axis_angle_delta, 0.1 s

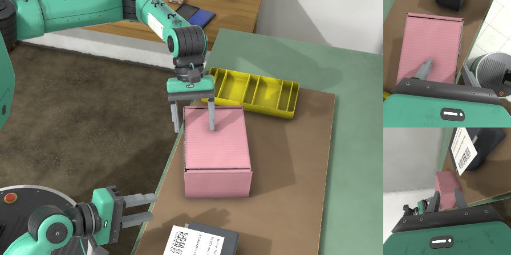R 571 -142 142, 75 57 -32, -11 -37 -92, 37. L 623 117 133, 19 -47 -86, -98 -18 -11, 76. Base. Camera 765 -696 1022, -12 67 -74, 98 19 1

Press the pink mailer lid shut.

right position: -0.2 -1.8 -1.0; rotation: 0.97 0.19 -0.16 9.2; gripper: 4.1
left position: 0.1 0.0 -0.6; rotation: 0.26 0.93 0.25 0.1; gripper: 7.6
base: 0.0 0.0 0.0
